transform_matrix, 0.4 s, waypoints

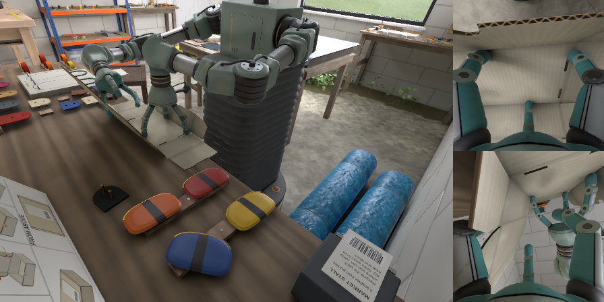R 586 -89 879, 7 91 -41, -71 33 62, 89, tips 0 -54 146, 45 26 147, -45 26 147. L 501 29 816, 0 0 -100, -45 89 0, 136, tips 0 76 146, 66 -38 147, -66 -37 147. Base. Camera 865 664 1242, -59 -55 -59, -71 70 6
right matrix: -0.700 -0.711 0.069 0.586 -0.246 0.331 0.911 -0.089 -0.670 0.621 -0.406 0.879; gripper: 0.089; thumb: 0.000 -0.054 0.146; index: 0.045 0.026 0.147; middle: -0.045 0.026 0.147
left matrix: -0.892 -0.452 0.001 0.501 -0.452 0.892 -0.003 0.029 0.000 -0.003 -1.000 0.816; gripper: 0.136; thumb: 0.000 0.076 0.146; index: 0.066 -0.038 0.147; middle: -0.066 -0.037 0.147
base: 0.000 0.000 0.000

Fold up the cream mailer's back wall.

right matrix: -0.438 -0.899 0.021 0.561 -0.361 0.197 0.912 -0.093 -0.824 0.392 -0.410 0.879; gripper: 0.097; thumb: 0.000 -0.055 0.147; index: 0.051 0.029 0.147; middle: -0.051 0.029 0.147
left matrix: -0.893 -0.447 -0.050 0.499 -0.447 0.894 -0.002 0.031 0.045 0.021 -0.999 0.800; gripper: 0.133; thumb: 0.000 0.073 0.147; middle: -0.063 -0.039 0.148
